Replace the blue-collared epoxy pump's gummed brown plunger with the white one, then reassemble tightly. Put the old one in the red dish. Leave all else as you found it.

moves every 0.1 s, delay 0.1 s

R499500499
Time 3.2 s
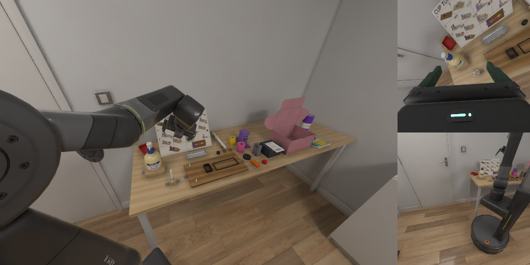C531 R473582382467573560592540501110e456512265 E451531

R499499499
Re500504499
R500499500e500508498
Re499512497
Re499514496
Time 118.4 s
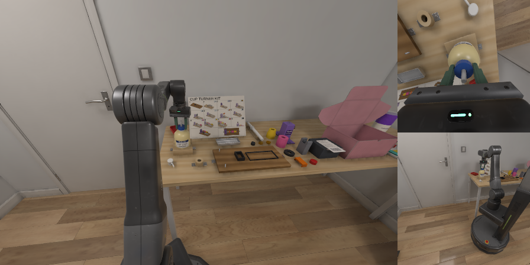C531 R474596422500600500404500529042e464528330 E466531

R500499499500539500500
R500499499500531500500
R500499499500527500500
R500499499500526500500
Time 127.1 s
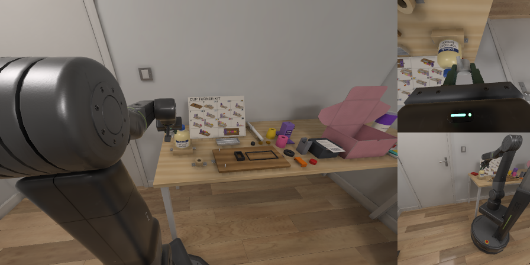C531 R465586404491579561401500486032e466513280 E466531

R517475538501511500500
R517485539501510500500
R515493535502508499500
R510498524
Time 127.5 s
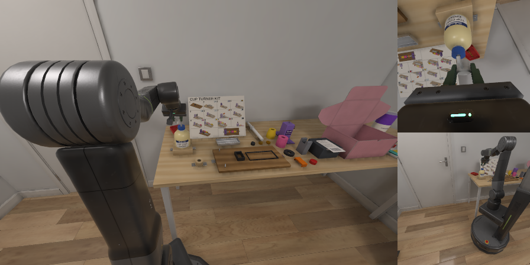C531 R472579420501578562400500501032e465514294 E466531

R506500512501502500500
R503500505
R501500503
hold
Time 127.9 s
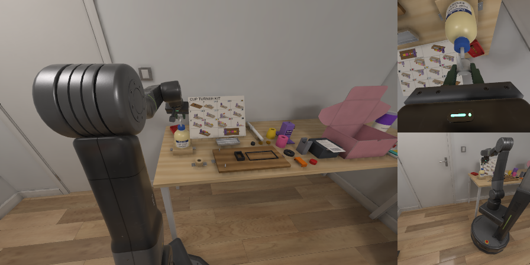C531 R474579425502578563400500503032e465515298 E466531

hold
R500500499
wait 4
R500499498
hold
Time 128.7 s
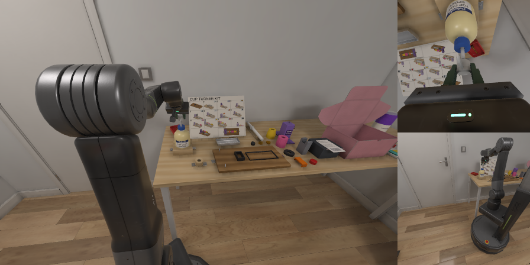C531 R474579425502578563400500503032e465515298 E466531

hold
hold
R499503500
R499507500
R499509500
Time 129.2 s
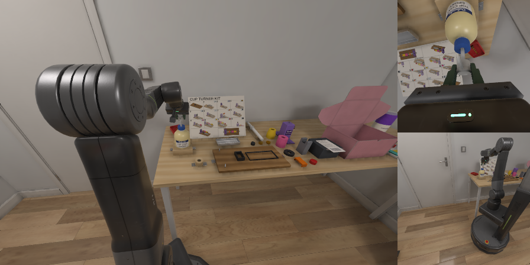C531 R474581425502578563400500503032e465515298 E466531

R500509500
R500510499
R500510499
R499506499
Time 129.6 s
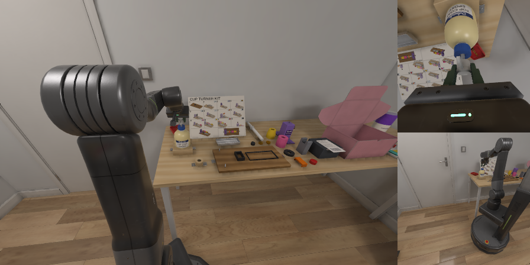C531 R474585425502578563400500503032e465515299 E466531

hold
hold
R500500500500500500500
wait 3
R500499499
hold
hold
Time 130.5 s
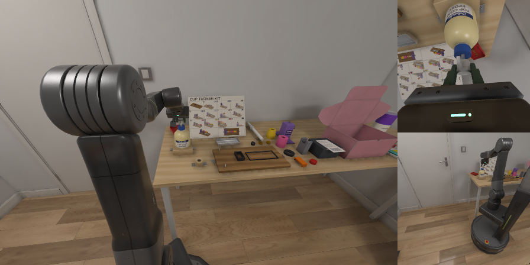C531 R474585425502577563400500503032e465515299 E466531

hold
R499499499500500500526
hold
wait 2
R500500499500500500504
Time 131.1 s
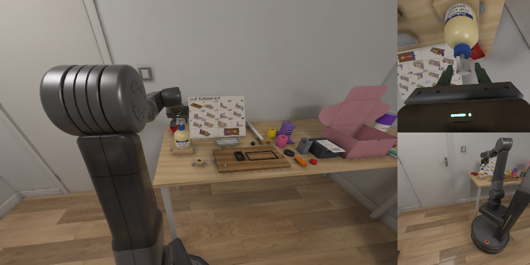C531 R474585425502578563400500503058e465515299 E466531

R500497496
R500491491500500500507
R499482484
R499473478500500500507
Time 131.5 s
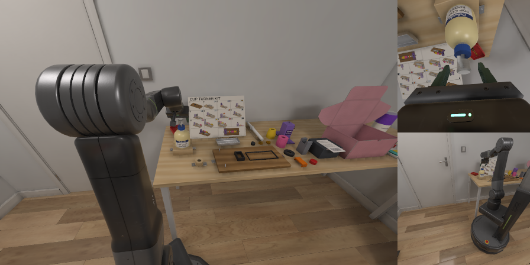C531 R474582422502578563400500503068e465514295 E466531

R499466475
R499465474500500500504
R499469477
R499476482
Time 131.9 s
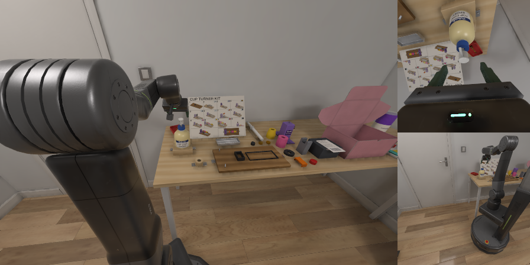C531 R473570413502577563400500503079e466513285 E466531

R499484489
R500492494
R500496497
hold
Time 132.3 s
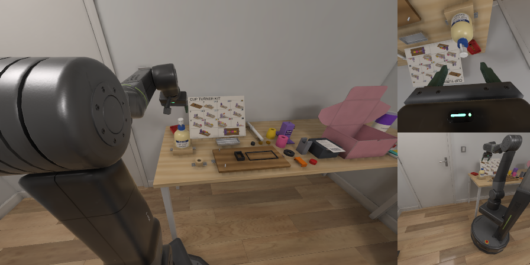C531 R473562408502578563400500503079e467512279 E466531

hold
hold
hold
hold
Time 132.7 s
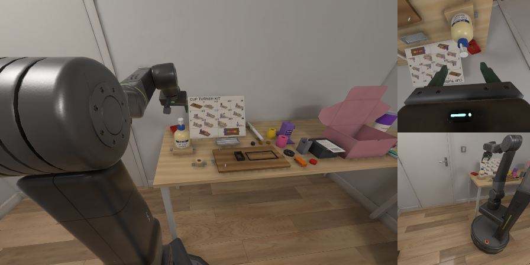C531 R473562408502578563400500503079e467512279 E466531

hold
hold
hold
hold
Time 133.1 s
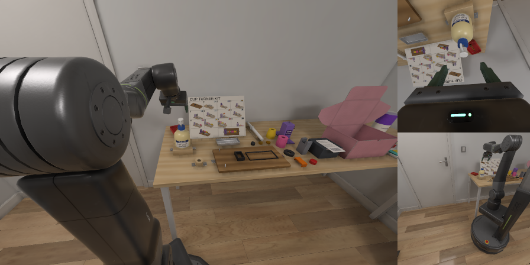C531 R473562408502578563400500503079e467512279 E466531

done
